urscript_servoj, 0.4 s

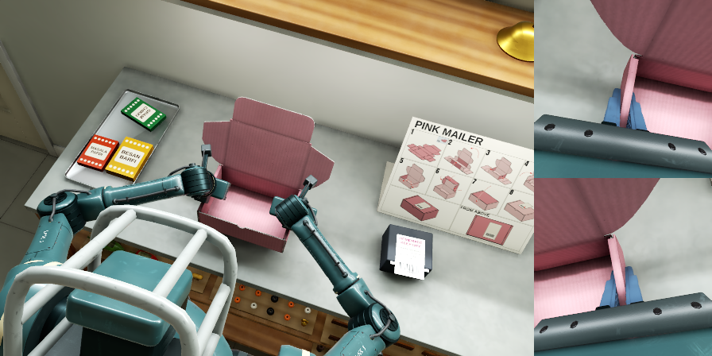R joints 51 27 -61 95 32 -83 -125, 562 -114 87, 50 1 -87, 1 -100 0, 9. L joints 55 29 -67 96 35 -81 -121, 559 117 88, 50 1 -86, 0 -100 -1, 9. Torso joints 422. Base. Camera -66 -159 1186, 54 11 -84, 31 -95 7
servoj([0.8904, 0.4630, -1.0597, 1.6515, 0.5528, -1.4448, -2.1860]) # right
rq_move(234) # right
servoj([0.9657, 0.5040, -1.1711, 1.6684, 0.6029, -1.4159, -2.1083]) # left
rq_move(234) # left
set_torso([0.422])
set_base([0.000, 0.000, 0.0000])

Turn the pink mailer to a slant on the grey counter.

servoj([0.8906, 0.4643, -1.0595, 1.6527, 0.5543, -1.4480, -2.1875]) # right
rq_move(255) # right
servoj([0.9648, 0.5050, -1.1736, 1.6705, 0.5971, -1.4171, -2.1071]) # left
rq_move(242) # left
set_base([0.002, 0.022, -0.0509])
